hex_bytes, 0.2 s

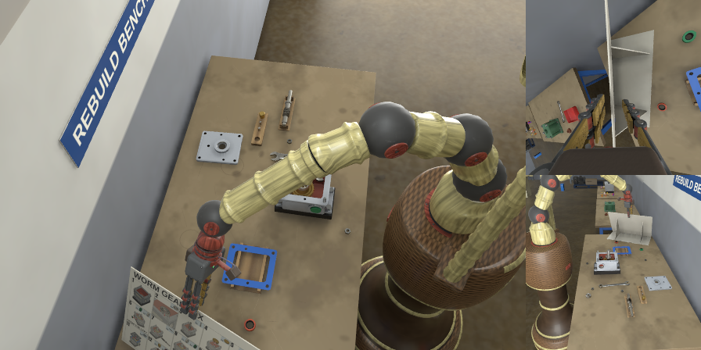R -214 1193 368, -26 87 -43, 46 50 73, 36. Base. Camera 1465, -3 85 53, 100 4 0

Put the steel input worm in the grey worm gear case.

7FD7F3879800800800BA2800800800
